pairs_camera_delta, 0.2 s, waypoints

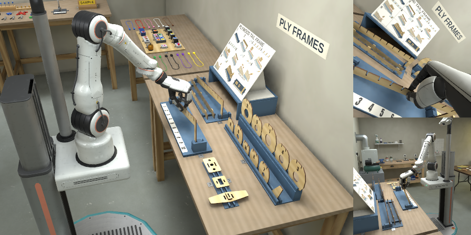R 32 -50 1723, 16 86 47, 97 -22 7, 0, tips 21 56 176, 23 76 178, 9 64 89, -14 61 80, -31 59 72. Base. Camera 1051, 0 -83 -56

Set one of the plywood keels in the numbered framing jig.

position x=-2 y=+3 z=+6 rotation rx=+0.0 ry=+0.0 rz=-0.1 thumb thumb_x=+1 thumb_y=+14 thumb_z=-5 index index_x=+2 index_y=-14 index_z=-5 middle middle_x=+0 middle_y=+0 middle_z=+0 ring ring_x=+0 ring_y=+0 ring_z=+0 little little_x=+1 little_y=+0 little_z=+0 | base forward=+0 left=+0 turn_left=+0.0
